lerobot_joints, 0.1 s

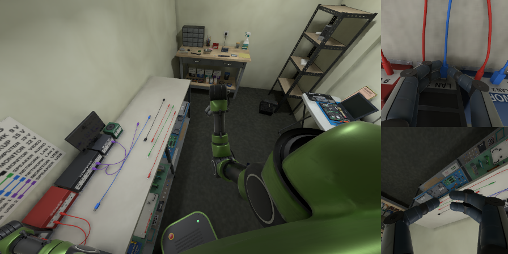R joints 17 24 117 -21 -102 -135, 584 -383 1201, 27 12 -96, -39 92 0, 16, tips 0 -17 130, 12 16 131, -12 16 131. L joints 53 18 74 -39 -87 -85, 343 675 900, 8 9 -99, -81 58 -2, 9, tips 0 13 145, 12 -13 146, -12 -13 146. Torso joints 755. Base. Head -24 50. Camera 104 -31 1756, 58 -26 -77, -41 -91 0
{"right_j1.pos": 16.6, "right_j2.pos": 24.3, "right_j3.pos": 117.3, "right_j4.pos": -21.0, "right_j5.pos": -102.3, "right_j6.pos": -135.0, "right_grip.pos": 13, "right_thumb_x.pos": 0.0, "right_thumb_y.pos": -16.8, "right_thumb_z.pos": 129.8, "right_index_x.pos": 11.5, "right_index_y.pos": 16.4, "right_index_z.pos": 131.0, "right_middle_x.pos": -11.5, "right_middle_y.pos": 16.3, "right_middle_z.pos": 130.7, "left_j1.pos": 52.7, "left_j2.pos": 18.0, "left_j3.pos": 73.6, "left_j4.pos": -39.2, "left_j5.pos": -87.0, "left_j6.pos": -85.3, "left_grip.pos": 7, "left_thumb_x.pos": 0.0, "left_thumb_y.pos": 12.7, "left_thumb_z.pos": 145.1, "left_index_x.pos": 11.5, "left_index_y.pos": -13.0, "left_index_z.pos": 146.5, "left_middle_x.pos": -11.5, "left_middle_y.pos": -13.5, "left_middle_z.pos": 146.2, "t1.pos": 754.7, "forward.pos": 0.0, "left.pos": 0.0, "turn_left.pos": 0.0, "pan.pos": -24.0, "tilt.pos": 50.1}

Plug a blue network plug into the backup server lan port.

{"right_j1.pos": 16.5, "right_j2.pos": 24.4, "right_j3.pos": 117.2, "right_j4.pos": -21.1, "right_j5.pos": -102.3, "right_j6.pos": -134.9, "right_grip.pos": 13, "right_thumb_x.pos": 0.0, "right_thumb_y.pos": -16.8, "right_thumb_z.pos": 129.9, "right_index_x.pos": 11.5, "right_index_y.pos": 16.9, "right_index_z.pos": 130.9, "right_middle_x.pos": -11.5, "right_middle_y.pos": 17.1, "right_middle_z.pos": 130.8, "left_j1.pos": 52.8, "left_j2.pos": 19.3, "left_j3.pos": 71.8, "left_j4.pos": -39.3, "left_j5.pos": -86.1, "left_j6.pos": -84.6, "left_grip.pos": 0, "left_thumb_x.pos": 0.0, "left_thumb_y.pos": -5.0, "left_thumb_z.pos": 136.3, "left_index_x.pos": 11.5, "left_index_y.pos": 2.3, "left_index_z.pos": 139.7, "left_middle_x.pos": -11.5, "left_middle_y.pos": -0.4, "left_middle_z.pos": 140.9, "t1.pos": 754.6, "forward.pos": 0.0, "left.pos": 0.1, "turn_left.pos": 0.0, "pan.pos": -24.0, "tilt.pos": 50.1}
